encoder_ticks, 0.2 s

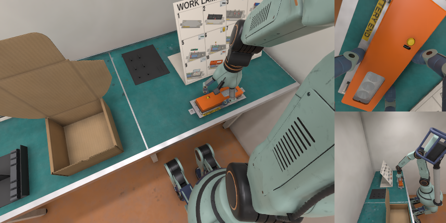R joints 28 -3 131 10 41 -35, 289 -145 37, -1 1 -100, 100 0 -1, 70, tips 0 -47 147, 35 20 146, -35 20 146. Torso joints 73. Base. Head -25 63. Camera 64 183 547, 41 -19 -89, -42 -91 0
2366,2016,3535,2164,2519,1648,70,0,-47,147,35,20,146,-35,20,146,73,0,0,2048,1766,2765

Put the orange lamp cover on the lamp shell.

2367,2015,3536,2164,2520,1648,70,0,-48,147,36,21,146,-36,21,146,73,0,0,2048,1767,2764
